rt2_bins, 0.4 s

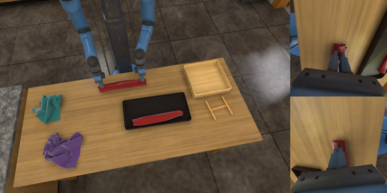R 355 -180 47, 27 0 -96, -96 0 -27, 3. L 356 128 46, 27 0 -96, 96 0 27, 10. Base. Camera 1029 44 1121, -44 6 -90, 19 98 -2

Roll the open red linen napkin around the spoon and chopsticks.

0 114 128 122 129 106 128 243 113 128 122 128 106 128 234 128 128 128
